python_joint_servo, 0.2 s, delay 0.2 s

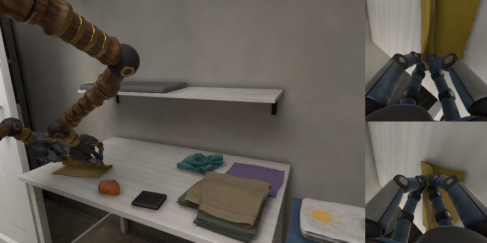R joints 9 69 -131 95 15 -70 -21, 631 65 76, 67 5 -74, -64 55 -53, 2, tips 0 -10 179, 12 3 180, 2 11 183, -13 -5 181. L joints 14 -20 -5 114 10 -53 42, 575 268 77, 68 -4 -74, -43 -83 -35, 1, tips 0 11 180, 13 -3 180, 1 -9 183, -12 3 180. Torso joints 544. Base. Camera -153 -836 545, 85 46 -25, 47 -88 -3
right.servo_j([0.153, 1.202, -2.295, 1.664, 0.255, -1.230, -0.369])
right.gripper.move(0.002)
right.move_thumb(0.000, -0.010, 0.179)
right.move_index(0.012, 0.003, 0.180)
right.move_middle(0.002, 0.011, 0.183)
right.move_ring(-0.013, -0.005, 0.181)
left.servo_j([0.241, -0.344, -0.080, 1.989, 0.166, -0.922, 0.741])
left.gripper.move(0.001)
left.move_thumb(0.000, 0.011, 0.180)
left.move_index(0.013, -0.003, 0.180)
left.move_middle(0.001, -0.009, 0.183)
left.move_ring(-0.012, 0.003, 0.180)
torso.move(0.544)
base.move(0.000, 0.000, 0.000)

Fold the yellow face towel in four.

right.servo_j([0.157, 1.150, -2.331, 1.655, 0.150, -1.262, -0.306])
right.gripper.move(0.000)
right.move_thumb(0.000, 0.007, 0.169)
right.move_index(-0.013, 0.000, 0.163)
right.move_middle(0.000, -0.020, 0.164)
right.move_ring(0.015, 0.000, 0.163)
left.servo_j([0.235, -0.402, -0.081, 1.959, 0.164, -0.778, 0.720])
left.gripper.move(0.000)
left.move_thumb(0.000, -0.007, 0.169)
left.move_index(-0.013, 0.000, 0.163)
left.move_middle(0.000, 0.022, 0.165)
left.move_ring(0.015, 0.000, 0.163)
